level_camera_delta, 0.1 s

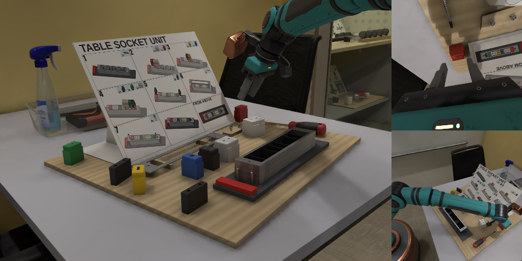R 145 238 1093, -36 88 31, -65 0 -76, 47. Camera 335, -1 30 95, 100 3 0

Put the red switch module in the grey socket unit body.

R495508502
